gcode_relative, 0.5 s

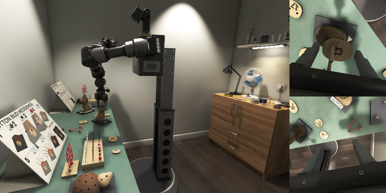R 440 -279 322, 1 0 -100, 14 -99 0, 66. L 399 -18 122, -1 0 -100, -64 77 0, 79. Base. Camera 297 1176 480, -20 -96 -22, -98 20 2

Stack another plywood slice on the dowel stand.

T2 G91 G1 X11.7 Y45.1 Z47.4 A0.0 B-0.1 C18.0 S86.9
